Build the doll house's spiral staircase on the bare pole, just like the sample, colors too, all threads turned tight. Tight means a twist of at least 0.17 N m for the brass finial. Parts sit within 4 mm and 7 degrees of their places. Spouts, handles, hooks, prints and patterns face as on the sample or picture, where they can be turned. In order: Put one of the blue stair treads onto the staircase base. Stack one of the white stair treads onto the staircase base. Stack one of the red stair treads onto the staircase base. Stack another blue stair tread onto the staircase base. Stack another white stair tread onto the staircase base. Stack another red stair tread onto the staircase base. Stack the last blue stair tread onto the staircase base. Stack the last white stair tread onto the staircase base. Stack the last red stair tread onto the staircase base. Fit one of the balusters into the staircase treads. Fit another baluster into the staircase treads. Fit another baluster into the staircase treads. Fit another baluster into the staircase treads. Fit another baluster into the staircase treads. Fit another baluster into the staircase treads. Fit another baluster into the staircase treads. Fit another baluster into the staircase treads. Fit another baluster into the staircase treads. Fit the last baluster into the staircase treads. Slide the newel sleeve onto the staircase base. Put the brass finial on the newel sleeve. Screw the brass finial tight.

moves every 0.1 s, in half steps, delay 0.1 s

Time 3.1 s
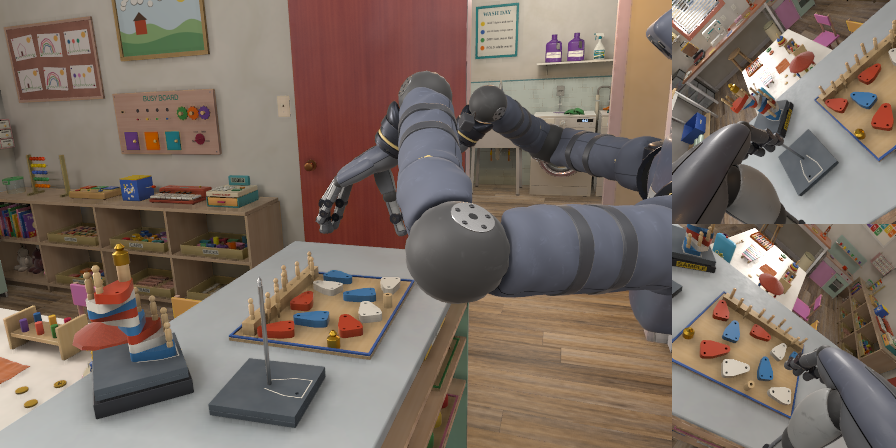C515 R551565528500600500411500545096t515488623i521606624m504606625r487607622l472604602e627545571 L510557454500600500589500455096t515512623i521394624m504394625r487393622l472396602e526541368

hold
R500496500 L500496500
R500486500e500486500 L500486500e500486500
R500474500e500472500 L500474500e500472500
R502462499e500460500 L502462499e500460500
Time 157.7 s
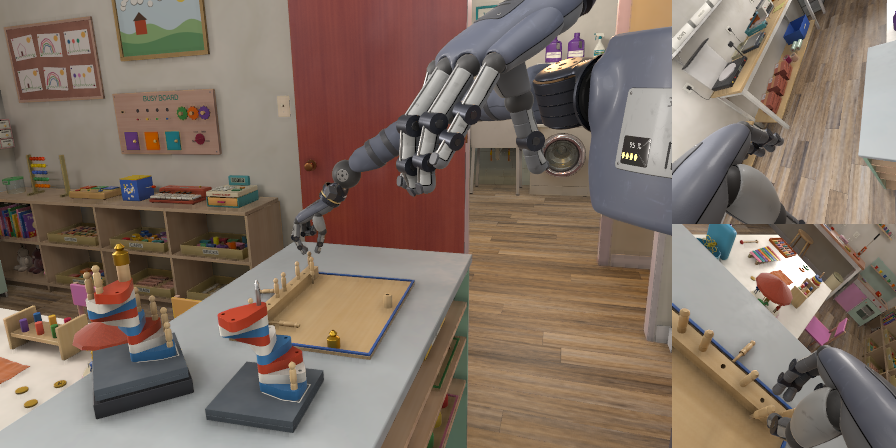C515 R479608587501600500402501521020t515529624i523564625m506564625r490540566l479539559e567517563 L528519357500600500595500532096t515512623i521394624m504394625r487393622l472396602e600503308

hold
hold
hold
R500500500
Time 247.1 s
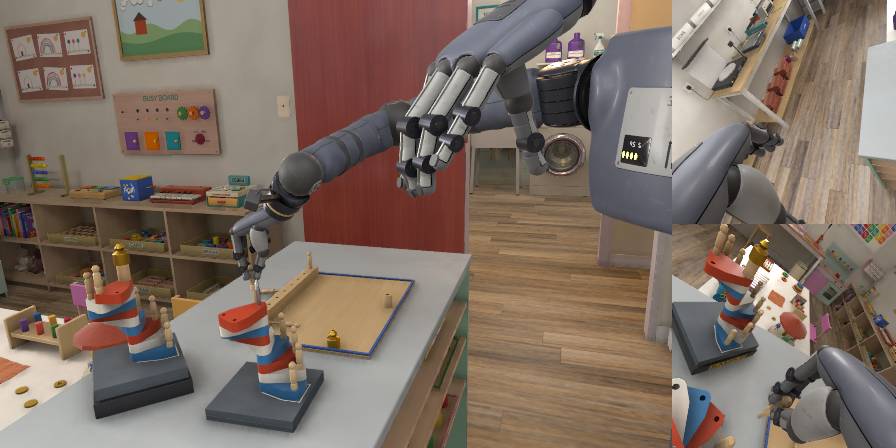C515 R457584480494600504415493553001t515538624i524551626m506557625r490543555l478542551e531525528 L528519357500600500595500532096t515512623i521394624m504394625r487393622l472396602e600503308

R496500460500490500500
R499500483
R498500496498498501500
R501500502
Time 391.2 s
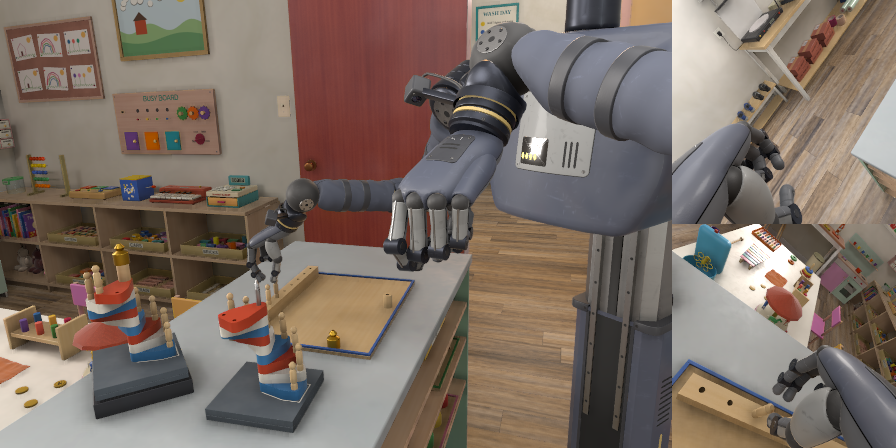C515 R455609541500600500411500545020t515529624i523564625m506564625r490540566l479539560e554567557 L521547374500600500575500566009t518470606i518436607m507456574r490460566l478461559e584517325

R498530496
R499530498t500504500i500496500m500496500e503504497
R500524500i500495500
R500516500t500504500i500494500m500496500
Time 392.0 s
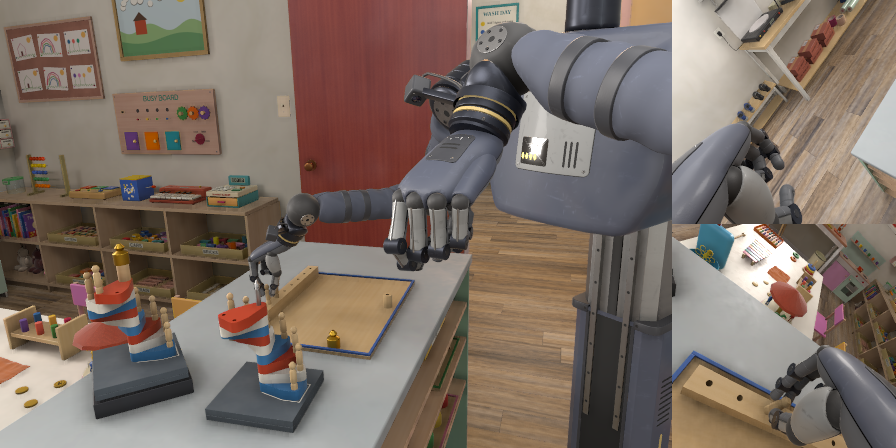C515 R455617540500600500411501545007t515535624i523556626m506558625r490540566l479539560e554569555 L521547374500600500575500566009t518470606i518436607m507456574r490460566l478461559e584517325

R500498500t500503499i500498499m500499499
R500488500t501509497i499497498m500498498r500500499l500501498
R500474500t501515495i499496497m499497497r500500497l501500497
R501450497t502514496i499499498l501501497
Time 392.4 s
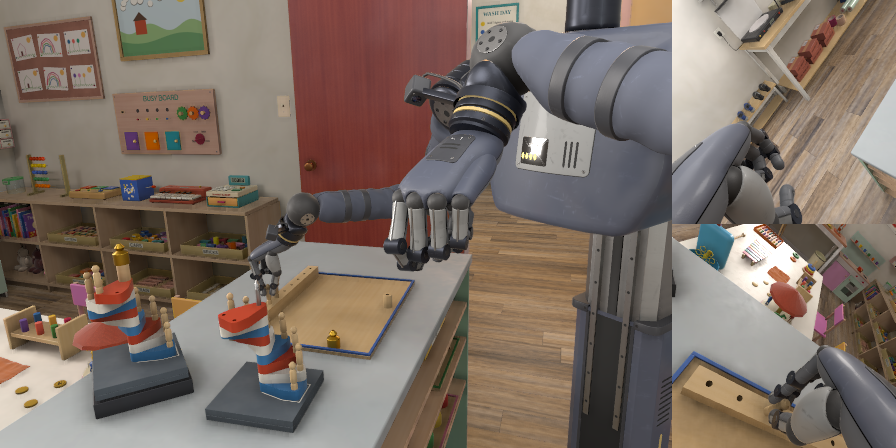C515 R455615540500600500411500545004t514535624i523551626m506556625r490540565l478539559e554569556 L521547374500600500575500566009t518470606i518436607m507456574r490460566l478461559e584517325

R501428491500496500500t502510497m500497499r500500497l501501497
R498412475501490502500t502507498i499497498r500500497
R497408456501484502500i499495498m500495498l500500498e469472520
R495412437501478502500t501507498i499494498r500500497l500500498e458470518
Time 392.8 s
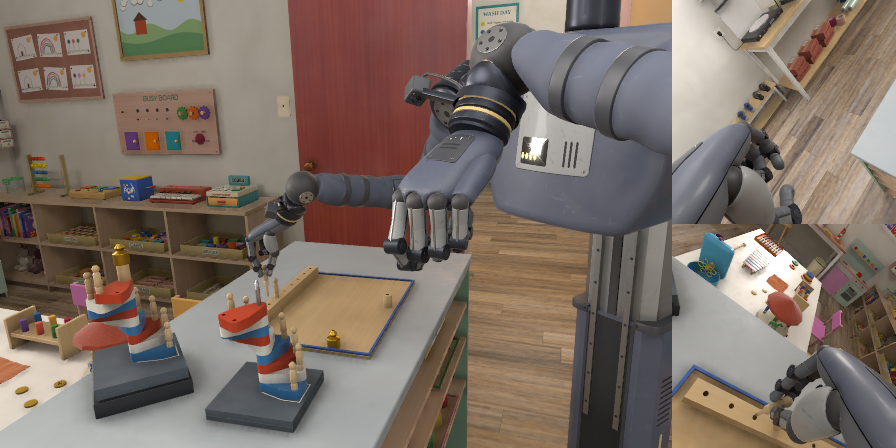C515 R455599537499600500409499540003t515538624i524554625m506557625r490540561l479540555e550564559 L521547374500600500575500566009t518470606i518436607m507456574r490460566l478461559e584517325

R494418424502474499500t501508497m499494497l500500498e449472513
R494424420500472500500t501509497r500501497l500501498e445472508
R494424418499470503500t501510497l500501498
R495424417499470503500i498494498r500501498l500501498
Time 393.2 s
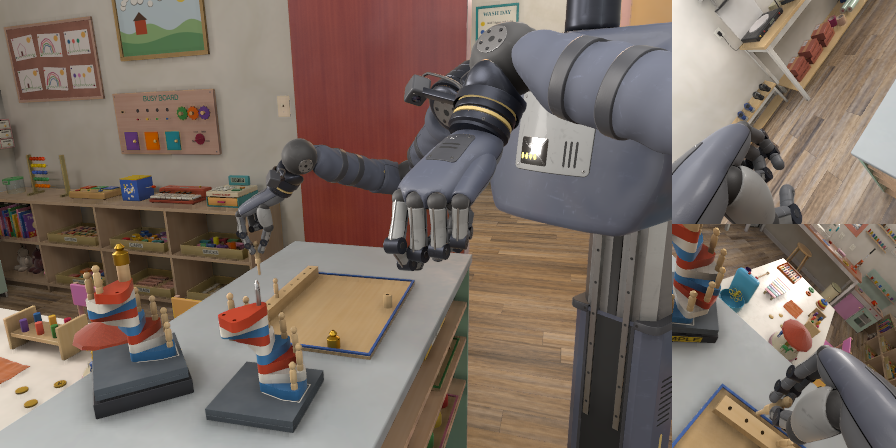C515 R454584523499600501403498525002t515538624i524553625m506556625r490541559l479540553e542560561 L521547374500600500575500566009t518470606i518436607m507456574r490460566l478461559e584517325

R496424419500470500500t501511497
R494424420500470500500m500494498r499501499l500501499
R493426416499470503500
R492434410499468503500
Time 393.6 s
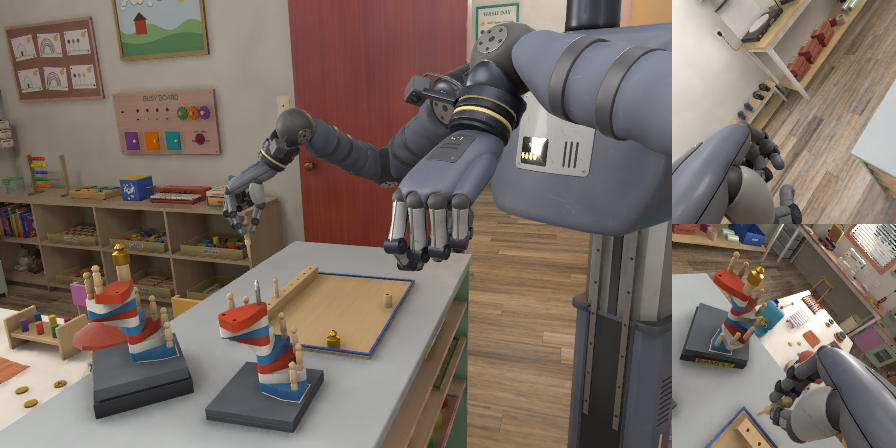C515 R453566503497600501400497500002t515538624i523553626m506556625r490542557l478542551e523547561 L521547374500600500575500566009t518470606i518436607m507456574r490460566l478461559e584517325

R493446405498466501500
R493464407498466501500
R492482410496468502500
R492500404496466502500
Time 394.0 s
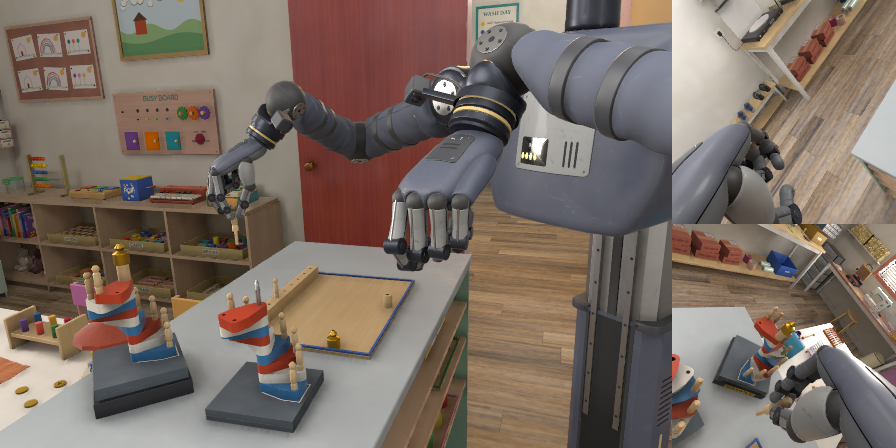C515 R451556486496600500402496478002t515538624i523553626m506556625r490542556l478542551e512535560 L521547374500600500575500566009t518470606i518436607m507456574r490460566l478461559e583517325

R490512395496462502500
R492532399497464503500t500510496m500494497r500501499
R495552415497470503500
R497568442498480501500
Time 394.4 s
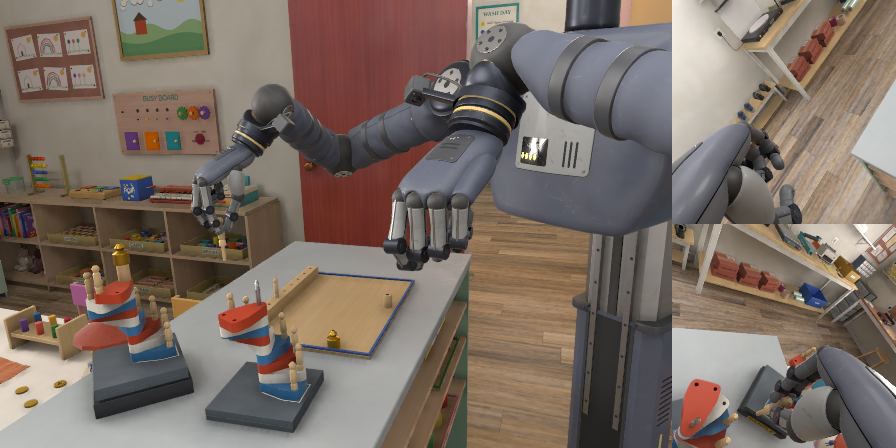C515 R449559465495600498411495454002t515538624i523553626m506556625r490542556l478542551e502543546 L521547374500600500575500566009t518470606i518436607m507456574r490460566l478461559e583517325

R498572468498488501500
R500560489
R499540498
R500522500
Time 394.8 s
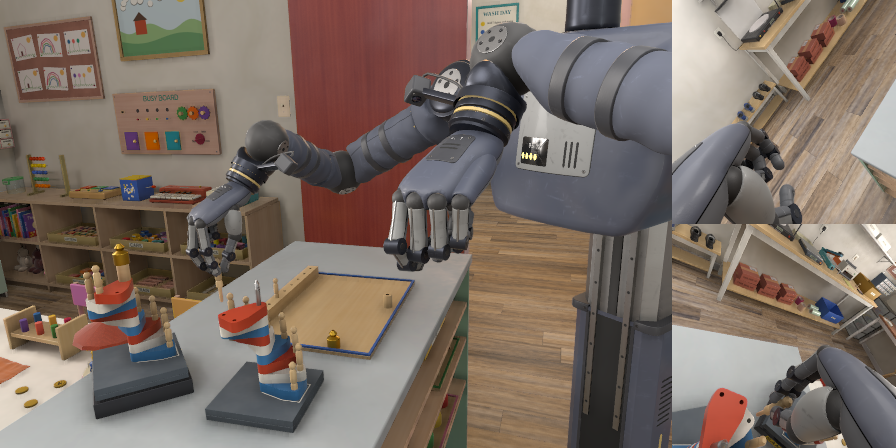C515 R449573456495600497417494445002t515538624i523553625m506556625r490543556l478542551e503551542 L521547374500600500575500566009t518470606i518436607m507456574r490460566l478461559e584517325

hold
hold
hold
hold
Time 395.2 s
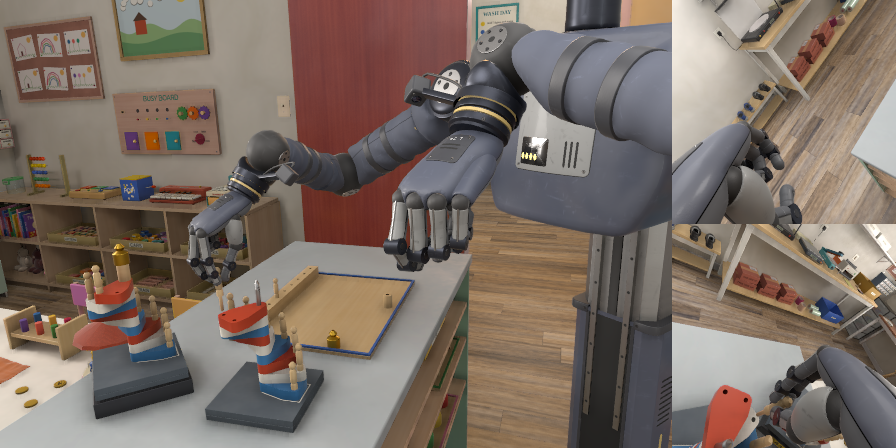C515 R449575456495600496417494445002t515538624i523553625m506556625r490543556l478542551e504552542 L521547374500600500575500566009t518470606i518436607m507456574r490460566l478461559e584517325

hold
R504502500503500503500
R507506501507500506500
R507508501
R503508501
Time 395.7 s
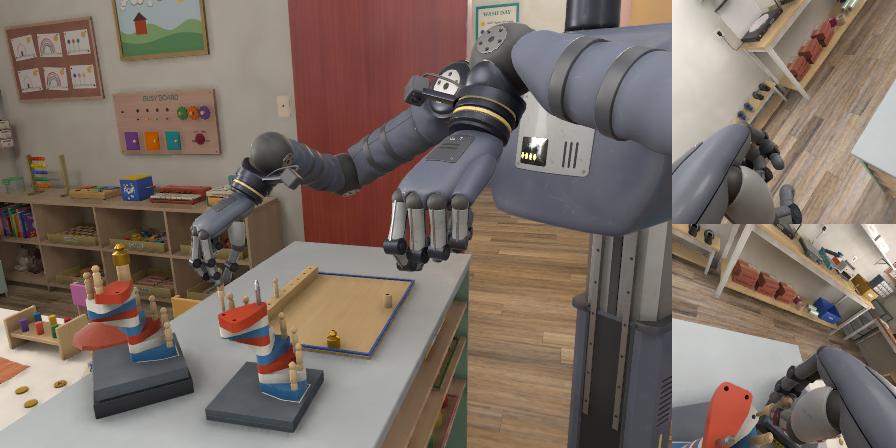C515 R450577457492600499417493445002t515538624i523553625m506556625r490543556l478542551e504552542 L521547374500600500575500566009t518470606i518436607m507456574r490460566l478461559e584517325

R500510500
R500514500
R500512500
R500508500
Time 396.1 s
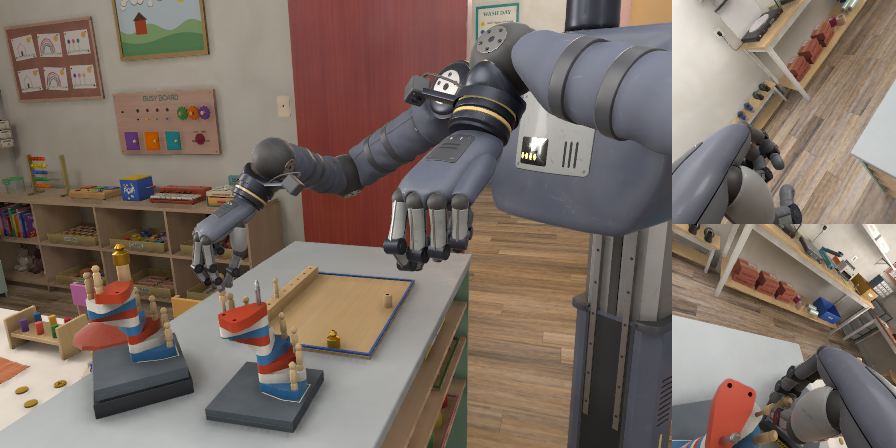C515 R450579457492600499417493445002t515538624i523553625m506556625r490543556l478542551e504553542 L521547374500600500575500566009t518470606i518436607m507456574r490460566l478461559e584517325

R500508500t499510497m500494497
R498508501
R498510501
R500514500
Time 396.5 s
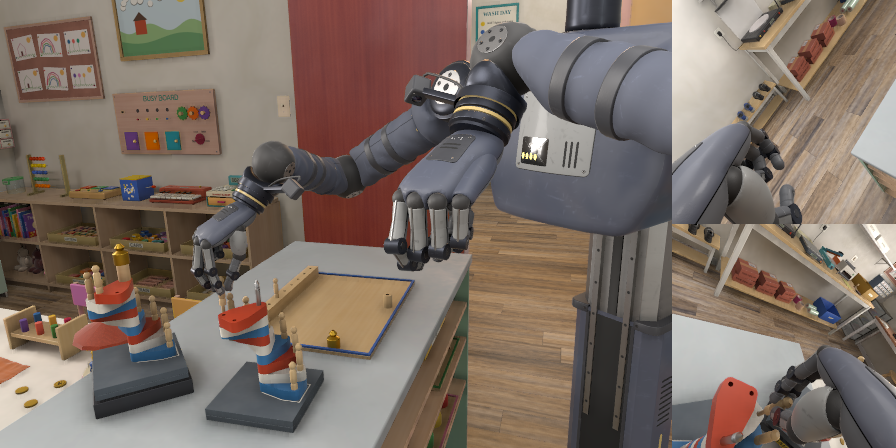C515 R449580457492600499417493445002t514537624i523553625m506556625r490543556l478542551e505553543 L521547374500600500575500566009t518470606i518436607m507456574r490460566l478461559e584517325

hold
hold
hold
R500504500t500508497i499496498m500496498
R501500502t500503499i500499499m500498499
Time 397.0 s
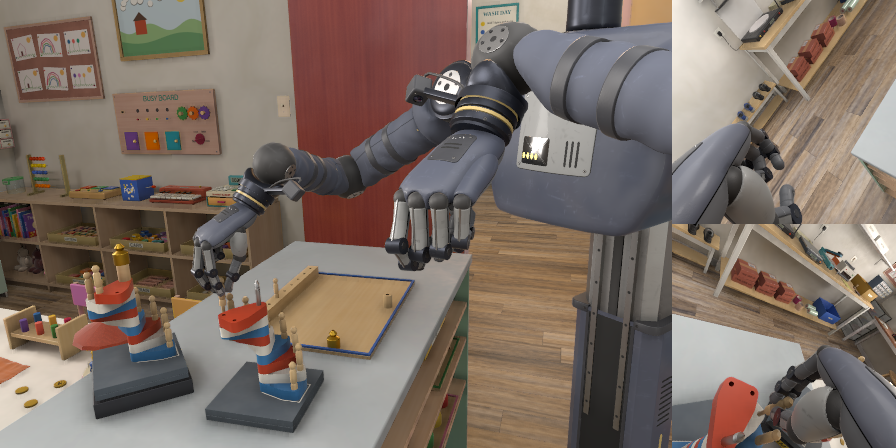C515 R450580457492600499417493445002t514537624i523552625m506556624r490543556l478542551e505553543 L521547374500600500575500566009t518470606i518436607m507456574r490460566l478461559e584517325

R498496501503500492500t500499500i500501500m500501500
R497490499506500484500t500498500i500502500m500502500
R497484497507500480500t500497500i500503500m500503500
R497480497508500479500t500496500i500504500m500504500
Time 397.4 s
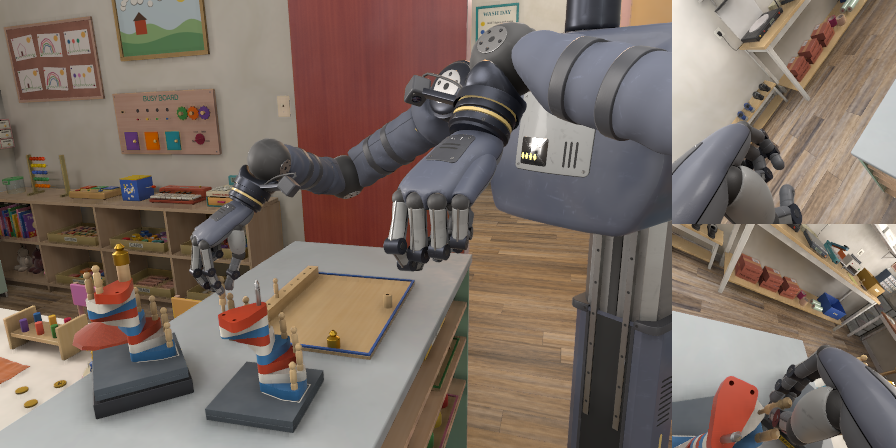C515 R449579457500600502417501445006t514535624i523555625m506558625r490543556l478542551e502553539 L521547374500600500575500566009t518470606i518436607m507456574r490460566l478461559e584517325

R497484499507500486500t500489500i500515500m500512500r500498504l501498503
R500492500502500495500t500491500i500513500m500509500r500499504l500499503
Rr500498507l501498505
Rt501498500l500499503
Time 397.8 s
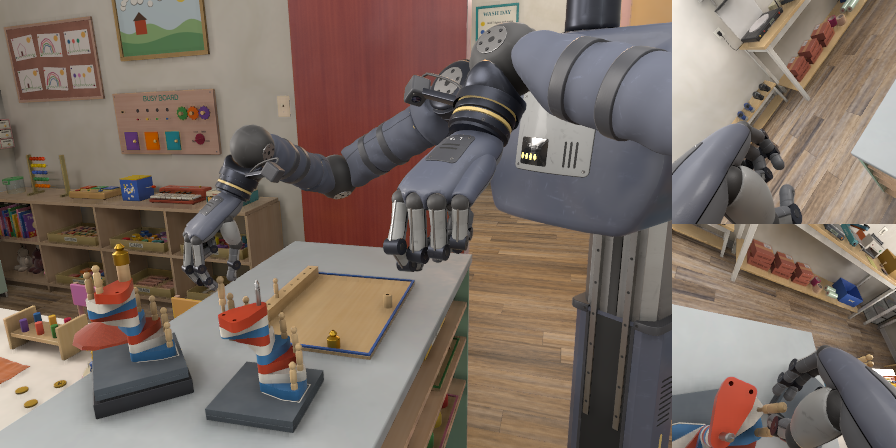C515 R449577457508600505417510445025t514527624i523566625m506567625r490541559l478541553e499552536 L521547374500600500575500566009t518470606i518436607m507456574r490460566l478461559e584517325

Rr500500504
Rr500500502l500500502
R499494498r500500502
R497482499r500500502
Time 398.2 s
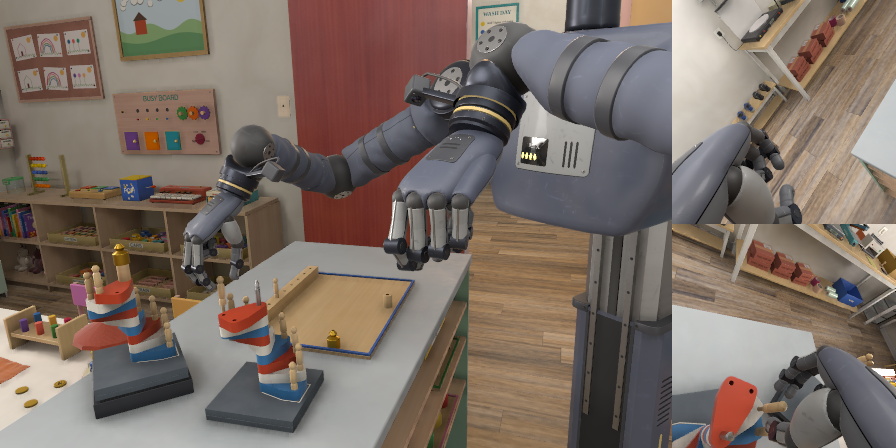C515 R449577457508600505417509445029t515525624i523569625m506569625r490541564l478540556e499552536 L521547374500600500575500566009t518470606i518436607m507456574r490460566l478461559e584517325

R490476496l501500502
R476482490r500500501
R474492489
R479502492l500499501
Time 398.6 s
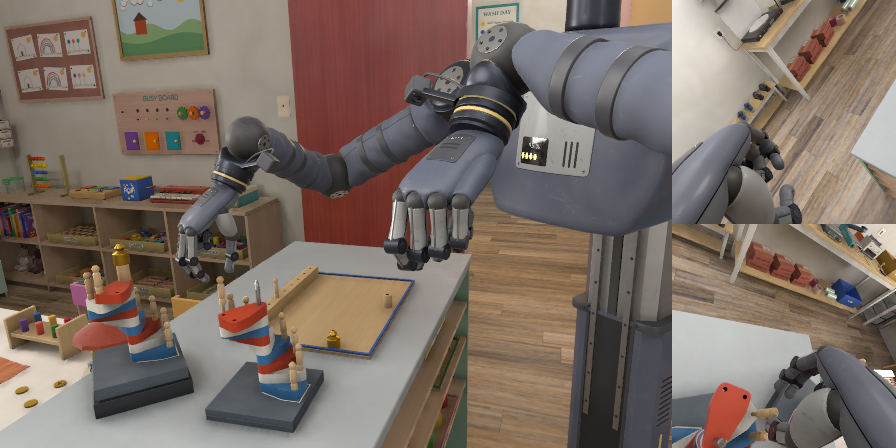C515 R447573456508600505417509445029t515525624i523569625m506569625r490541566l479540559e497551534 L521547374500600500575500566009t518470606i518436607m507456574r490460566l478461559e584517325

R489508494
R495510498
R498514501
R499520498
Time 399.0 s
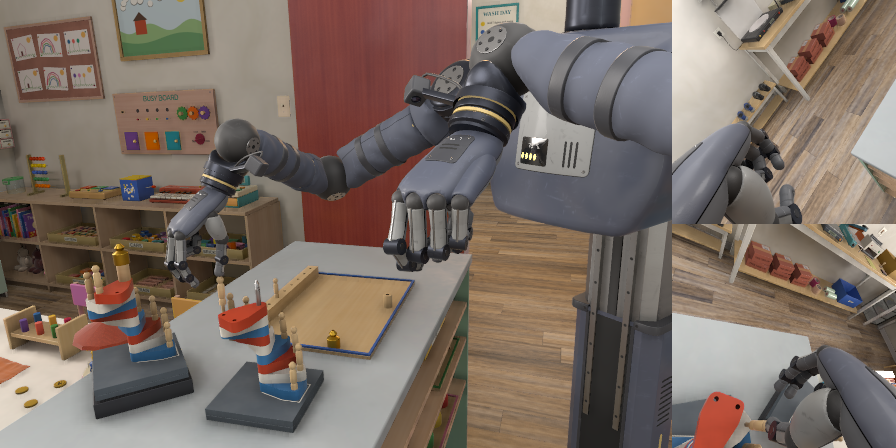C515 R444574454508600505417510445029t515525624i523569625m506569625r490540566l478539560e496551532 L521547374500600500575500566009t518470606i518436607m507456574r490460566l478461559e584517325

R500530496
R498538496
R496544502
R495550504t499503501m500501501
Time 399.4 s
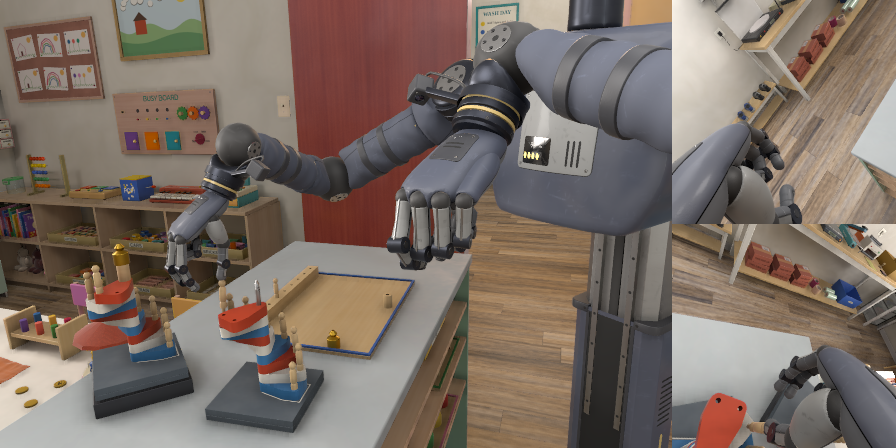C515 R444576453508600505417509445032t516522624i523569625m506569625r490540566l478539560e496552531 L522547374499600500575500566009t518470606i518436607m507456574r490460566l478461559e584517325

R495554504t499505501
R497560503
R497556503t498504500
hold
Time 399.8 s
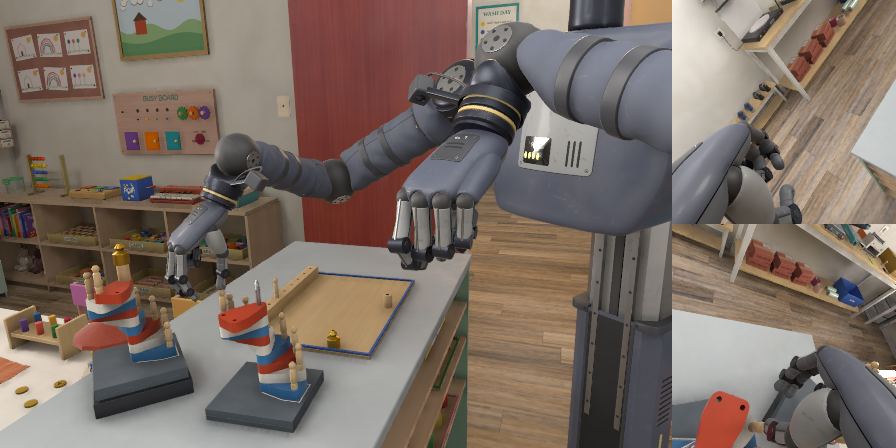C515 R443580453508600505417509445032t516523625i523569625m506570626r490540566l478539560e497554531 L522547374499600500575500566009t518470606i518436607m507456574r490460566l478461559e584517325

R499538503t497504500
R499526503t497504500
R501514502
R502506504
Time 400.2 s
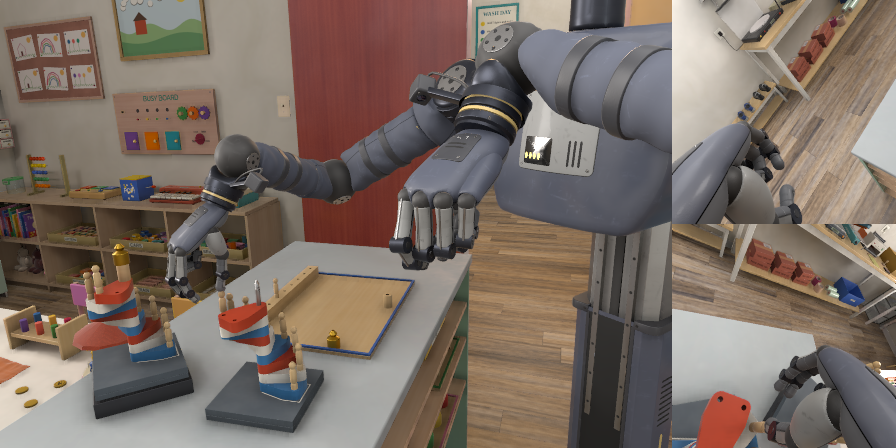C515 R444580453509599505417510445030t515524625i523569625m506570626r490540566l478539560e497554531 L522547374499600500575500566009t518470606i518436607m507456574r490460566l478461559e584517325

R502502504
R501502502
hold
Rt499500500
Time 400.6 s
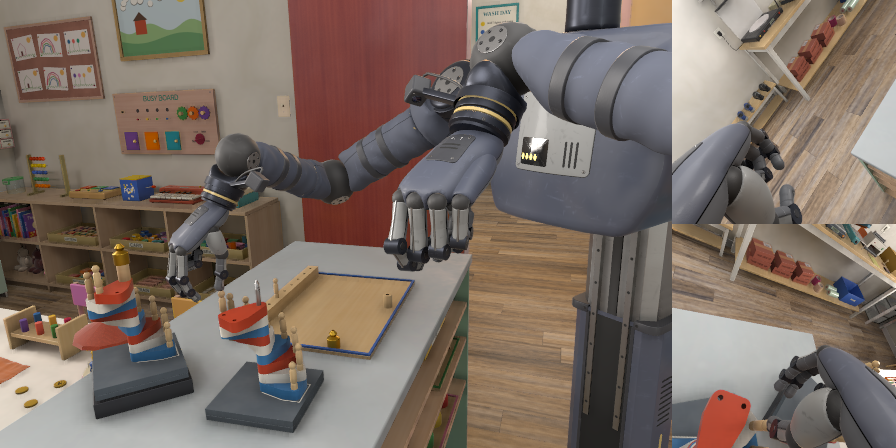C515 R444580454508600505417510445027t513527624i523569625m506570626r490540566l478539560e497554532 L521547374500600500575500566009t518470606i518436607m507456574r490460566l478461559e583517325

Rt500499500
hold
R500500500t501498500
R500494500
R502486506500502500500t501498500
R504478514500506500500t501499500
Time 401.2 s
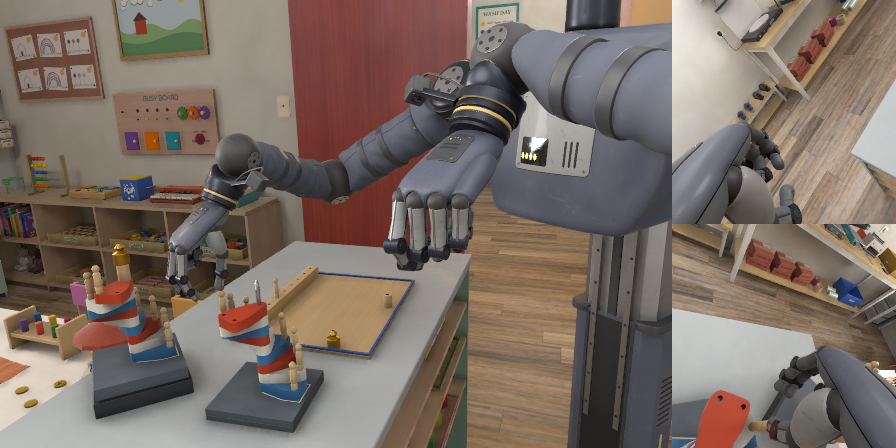C515 R444579454508600505417510445029t514525624i523569625m506570626r490540566l478539560e497554532 L521547374500600500575500566009t518470606i518436607m507456574r490460566l478461559e583517325

R504476531500514500500
R507476551499524503500
R512484569499532503500t500505500i500496500m500495500
R514492579499536503500
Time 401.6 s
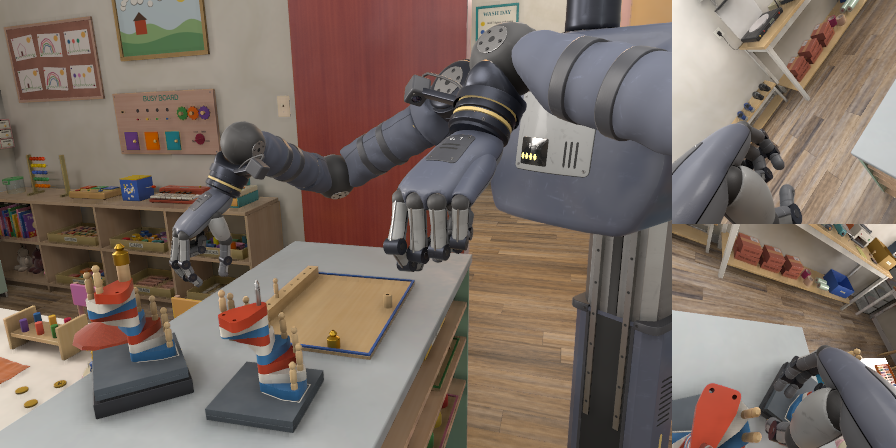C515 R445575460508600504412509454030t515524624i523569625m506570626r490540566l478539560e499551536 L521547374500600500575500566009t518470606i518436607m507456574r490460566l478461559e584517325

R514498583500538500500t500504500i500496500
R514502583500538500500t501503499i500499500m500498499
R513502581501538502500t501508498i500497499m500496498r500500498l501501498
R513500581501538502500t500501500i501500500m500499500r500499500l501500500
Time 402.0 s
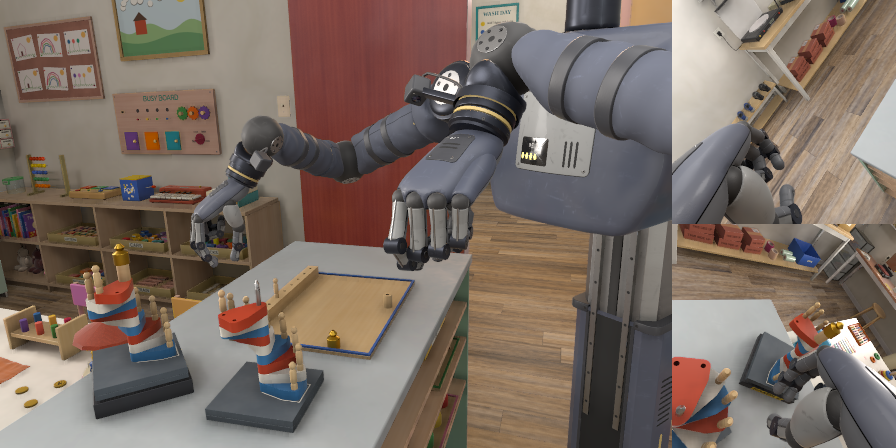C515 R448574477507600501402507480020t515529624i523565625m506565625r490540566l478539560e506545550 L521547374500600500575500566009t518470606i518436607m507456574r490460566l478461559e584517325

R513500581501538502500t500503499i500498499m500498499r500500499l500500499
R515500581501538502500t499496501i500500501m500502501r500500501l500500501
R514500579501538502500e543482536
R515500581501538502500e547524519
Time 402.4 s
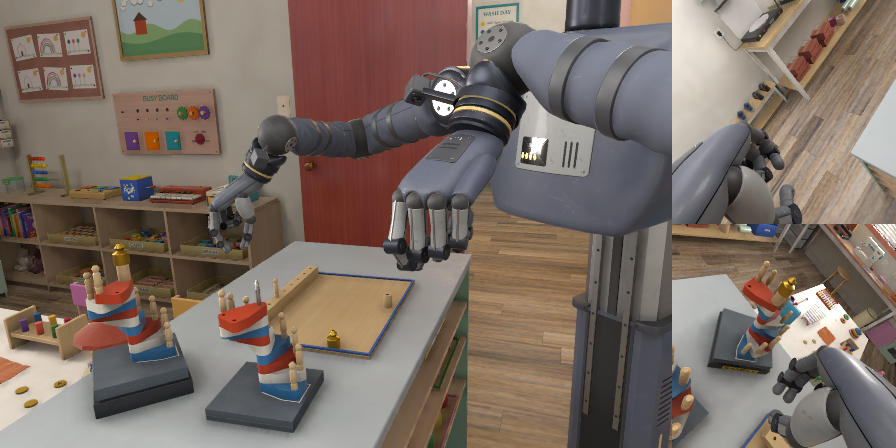C515 R451573497505600499401505512017t515532624i524564625m506563625r490540566l479539559e517533564 L521547374500600500575500566009t518470606i518436607m507456574r490460566l478461559e584517325

R514504583501538502500
R514508585503538501500
R514522585503538501500
R514540583503538501500
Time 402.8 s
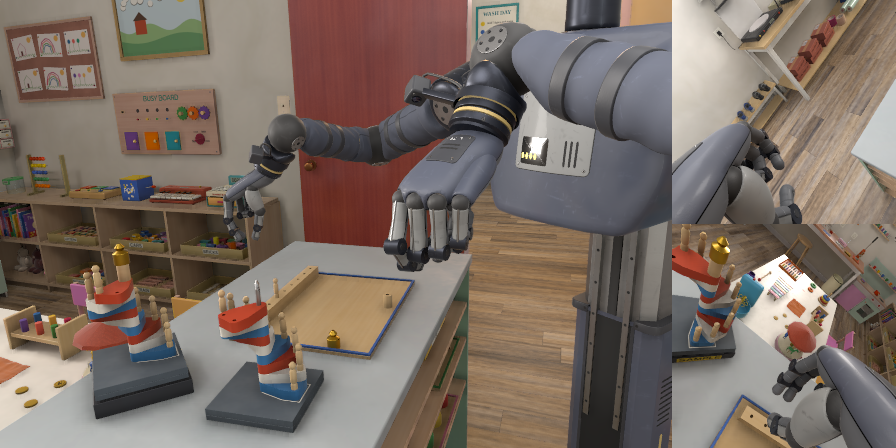C515 R453574512503600498407504536019t515530624i524564626m506564625r490540566l479539560e526541566 L521547374500600500575500566009t518470606i518436607m507456574r490460566l478461559e584517325

R515560581503538501500
R513574577503538501500e550534500
R512582575503536501500
R512584573503534501500
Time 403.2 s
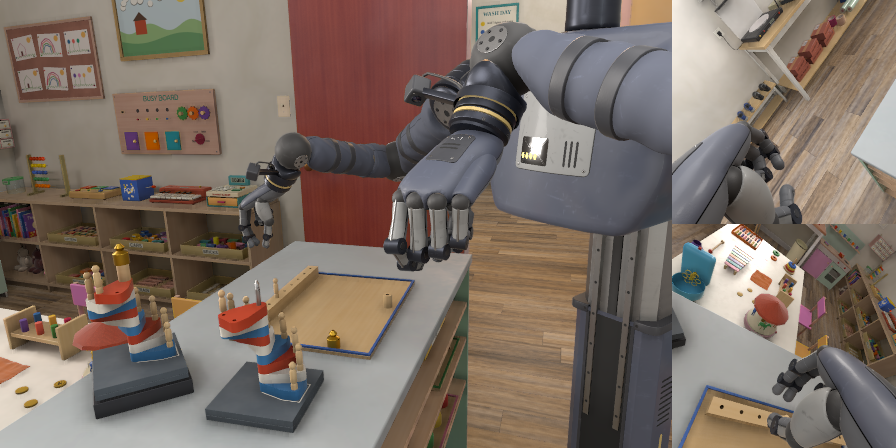C515 R456585529501600498420502560019t515530624i524564626m506564625r490540566l479539560e537550566 L521547374500600500575500566009t518470606i518436607m507456574r490460566l478461559e584517325

R513580571503534501500e541542483
R513576566503532501500
R510562554503526501500
R507542538503518501500
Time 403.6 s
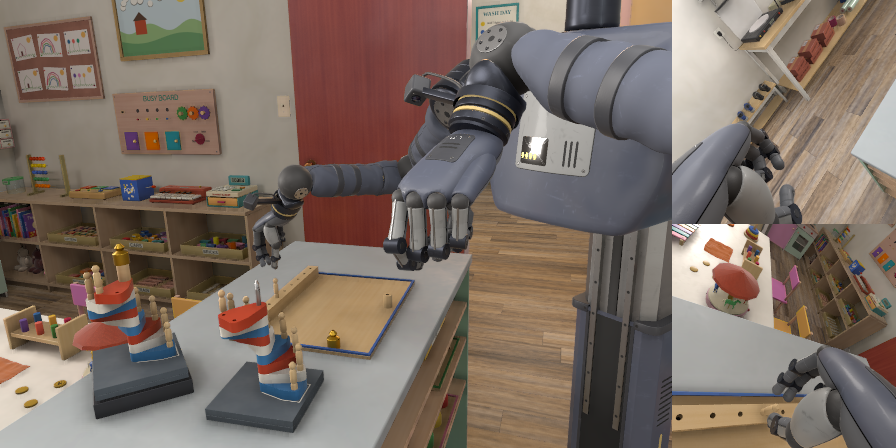C515 R458603545500600499438501578019t515530624i524564626m506564625r490540566l479539560e546558563 L521547374500600500575500566009t518470606i518436607m507456574r490460566l478461559e584517325

R504524520500510500500
R501510508500504500500
hold
hold
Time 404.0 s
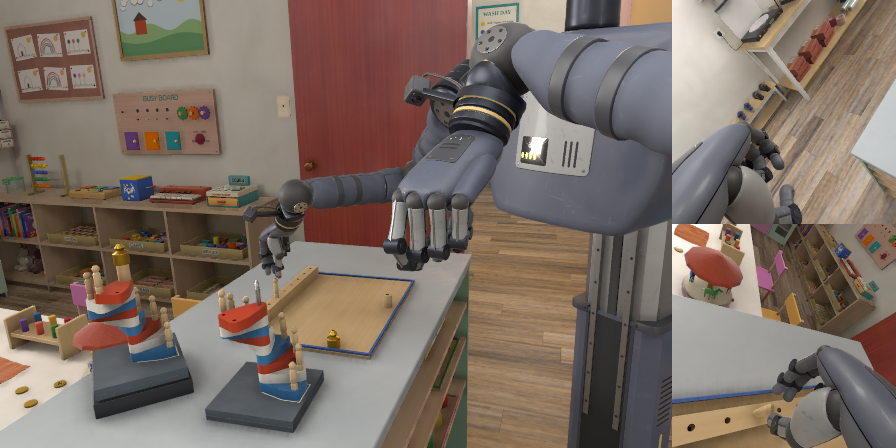C515 R459609550500600500445500584019t515530624i524564626m506564625r490540566l479539560e548561562 L521547374500600500575500566009t518470606i518436607m507456574r490460566l478461559e584517325

R499512498
R499524498
R499530498
R500530500503500501500t500504500i500495500m500496500
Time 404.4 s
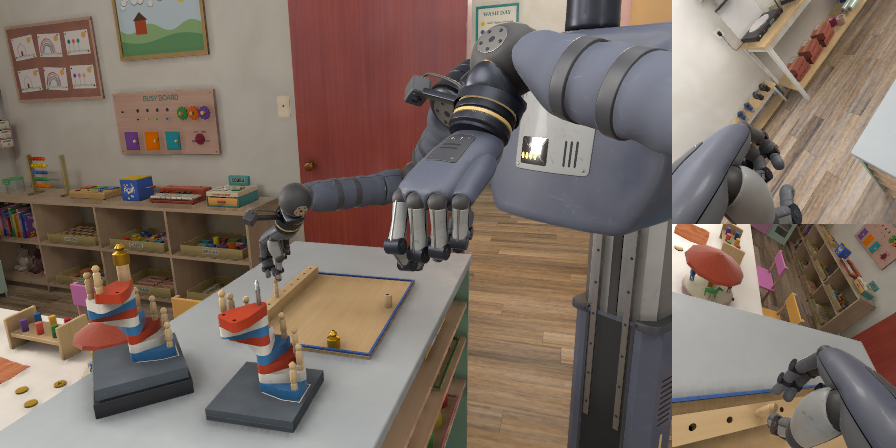C515 R459611550500600500445500583019t515530624i524564626m506564625r490540566l479539560e548561561 L521547374500600500575500566009t518470606i518436607m507456574r490460566l478461559e584517325

R500524500t500505500i500494500m500495500e499502498
R500516500t500505500i500494500m500495500
R500508500t500504500i500494500m500495500
Rt500504500i500494500m500495500
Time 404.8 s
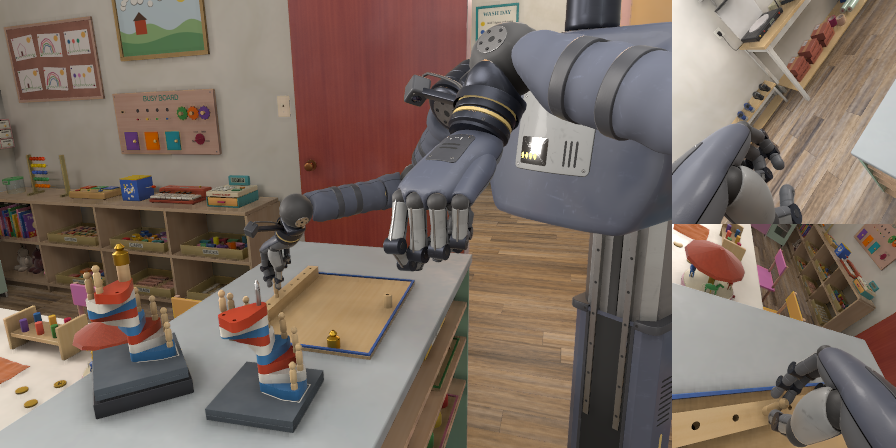C515 R459617550500600501445499583009t515535624i524558626m506559625r490540566l479539560e548562560 L521547374500600500575500566009t518470606i518436607m507456574r490460566l478461559e584517325

Rt500504500i500493500m500495500
Rt500499500i500498499m500495500
R500498500t501503499i499496498m500499499
R500488500t501509497i499496498m500498498r500500499l500500499
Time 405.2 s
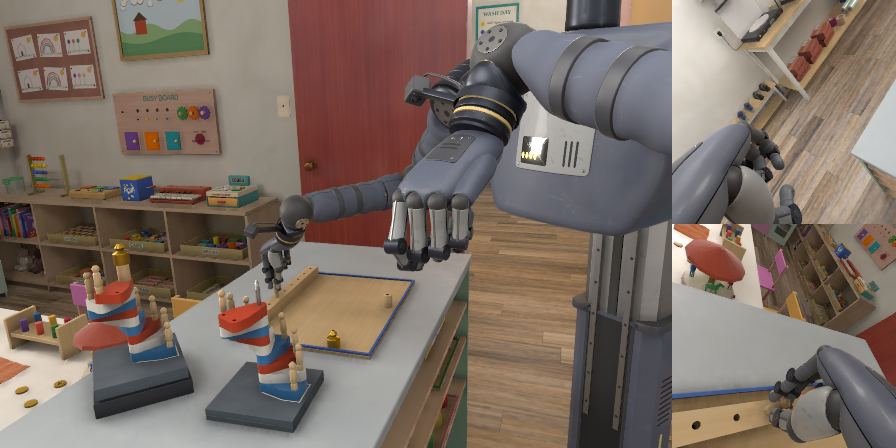C515 R459617550500600501445499583005t514535625i524553626m506555626r490540566l479539560e548562560 L521547374500600500575500566009t518470606i518436607m507456574r490460566l478461559e584517325

R500472500t502515495i499494498m500497497r500500497l501500497
R498448496t502515495i498493498m500495497
R498426490500496500500i498492497m500494497r500500497
R499410472500490500500t501512496r500500497l501500497e485474517
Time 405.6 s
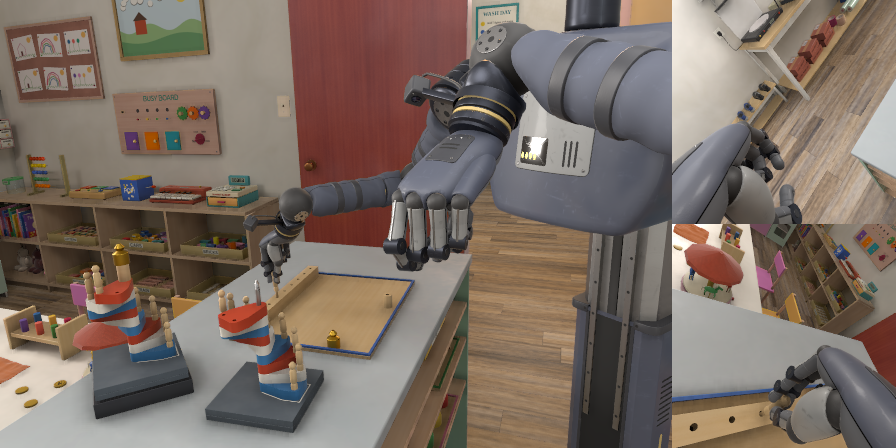C515 R459611550500600501445499583002t515537624i525553626m506555625r490540564l479539557e547561561 L521547374500600500575500566009t518470606i518436607m507456574r490460566l478461559e584517325

R498406453500482500500t501508498i498494498m500496499e477470516
R495410437500476500500t501510497m500495498r500500497e468472511
R494416424500472500500t501511497i498494498r500500497l500500498e459474506
R494420420502470499500t501513496i498492497m499494497l500500498e451472503
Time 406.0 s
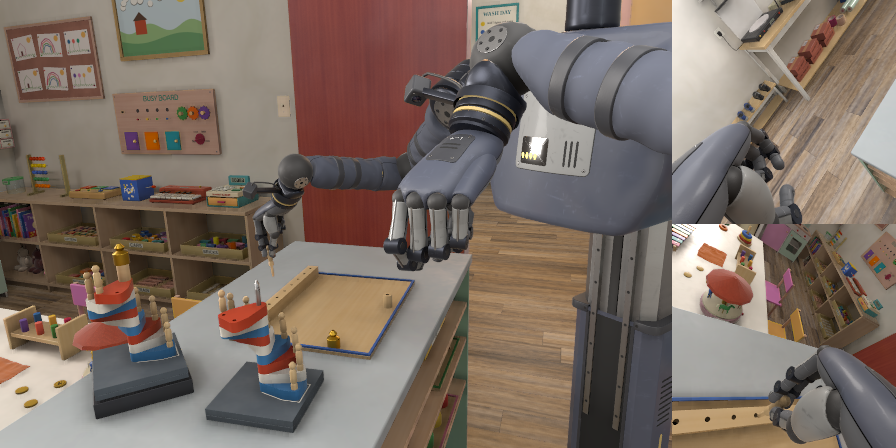C515 R458589539499600501433499575002t515537624i524553626m506555625r490540560l479539554e541554565 L521547374500600500575500566009t518470606i518436607m507456574r490460566l478461559e584517325

R494422418501470502500r500501497l500501498e444466502
R494422418501470502500
R494422420500470500500t501511496i498493497m500495497l500501499
R494422418500468500500t502512496m500494497r499501499l500501499
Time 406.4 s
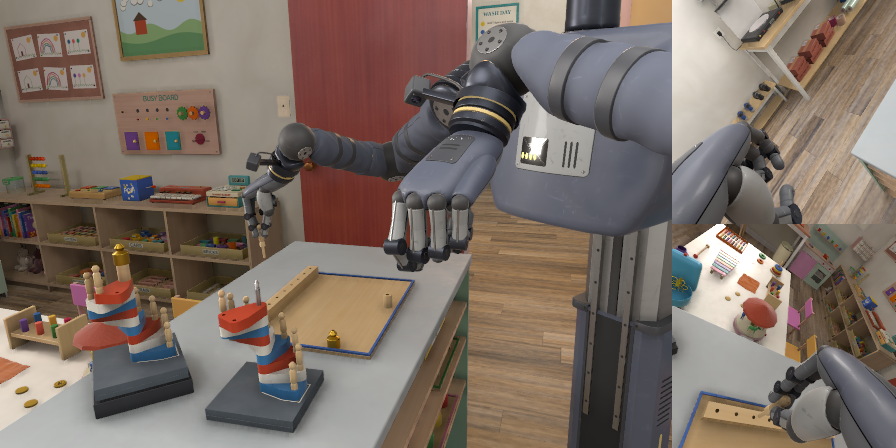C515 R457575523498600502420497560001t515537624i524553626m506555625r490541557l479540552e531548565 L521547374500600500575500566009t518470606i518436607m507456574r490460566l478461559e583517325

R494426418500468500500
R494444424499472503500m500495498r500501499l500501499
R493462433498476501500r500502499e456426499
R495472437498476501500e462416499
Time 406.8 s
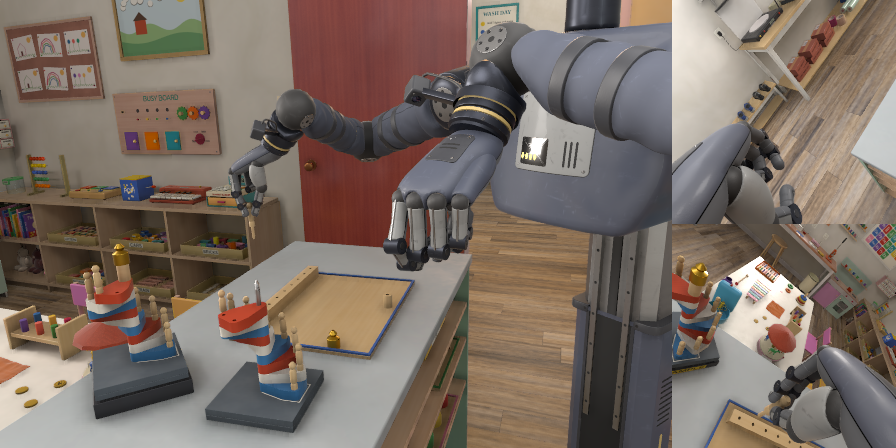C515 R455560507497600502409496541001t515537624i525553626m506555625r490541557l478541551e517535563 L521547374500600500575500566009t518470606i518436607m507456574r490460566l478461559e583517325

R496480443498478501500e466454486
R496492443498480501500e466516471
R495498441498480501500t501510497i498494498m500496498
R493498438499478503500t501509497i498495498
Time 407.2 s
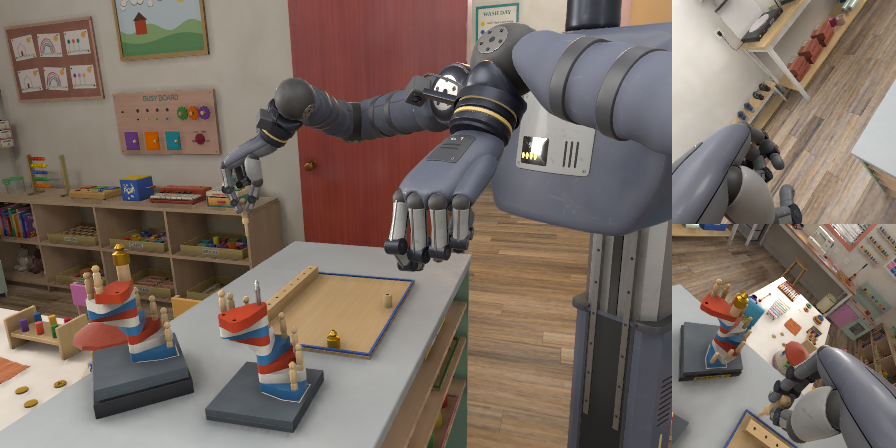C515 R455555494496600502403496526002t515537624i525553626m506555625r490543556l478542551e510527561 L521547374500600500575500566009t518470606i518436607m507456574r490460566l478461559e584517325

R493500423499470503500
R493500405501464502500i498494498
R493500397499462503500
R492504395499462503500
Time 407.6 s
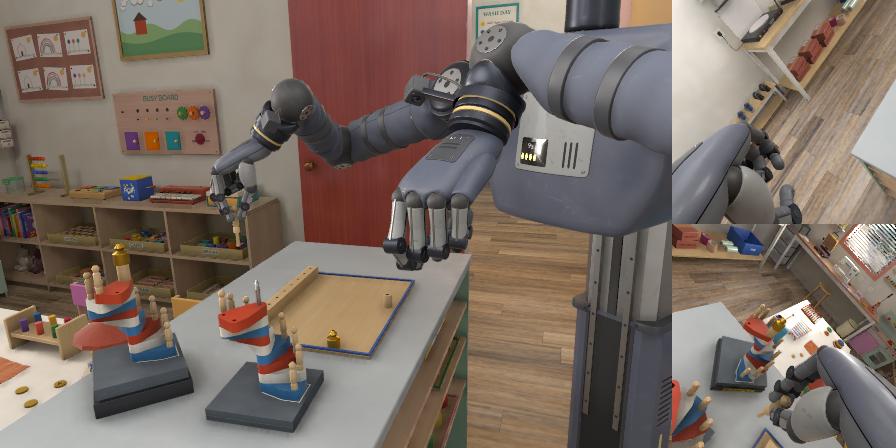C515 R453555478495600501400495504002t515537624i524553626m506555625r490543556l478542551e501539548 L521547374500600500575500566009t518470606i518436607m507456574r490460566l478461559e583517325

R492520399499462503500
R493536407499464503500
R495554431499472503500t501511497m500495498
R498564453498482501500t501512496i498492497
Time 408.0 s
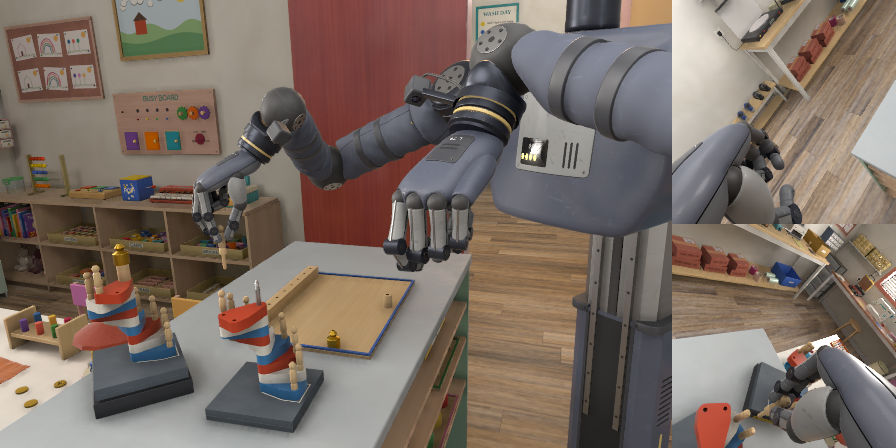C515 R451561454493600499404493474002t515537624i524553626m506555625r490543556l478542551e495549532 L521547374500600500575500566009t518470606i518436607m507456574r490460566l478461559e583517325

R499556477498492501500t501513496m499494497
R500536494t501511496i498493497m499495497
R501516502t501508497i498494498m500496498
R501504502
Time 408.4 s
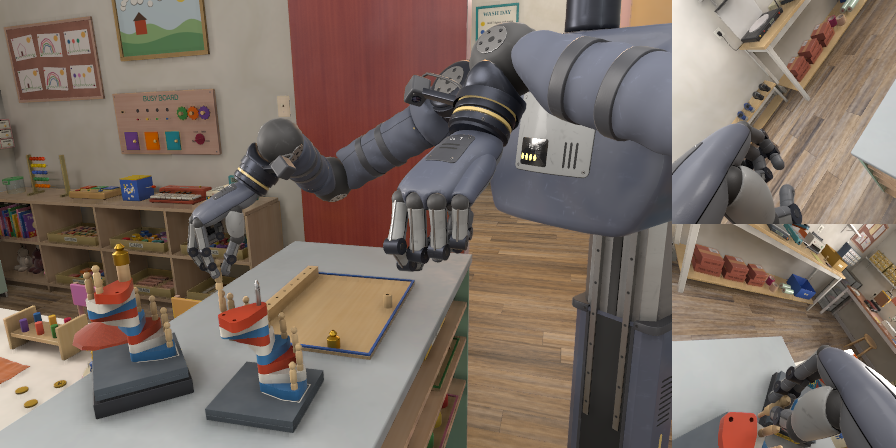C515 R451570449493600498405492469001t515537624i524553626m506555625r490543556l478542551e497552532 L521547374500600500575500566009t518470606i518436607m507456574r490460566l478461559e583517325

Rt501509497
hold
R500502500
R499506503495500498500
